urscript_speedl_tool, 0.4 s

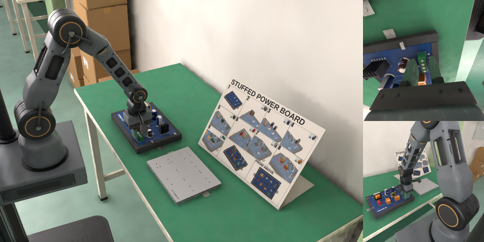R -155 847 1109, 1 100 0, -87 1 -50, 27. Base. Camera 1703, 1 58 82, 100 -1 0

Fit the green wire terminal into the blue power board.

speedl(in_tool([0.000, 0.031, -0.125, -0.02, -0.01, 0.00]), a=5)
rq_move(60)
set_base([0.000, 0.000, 0.000])
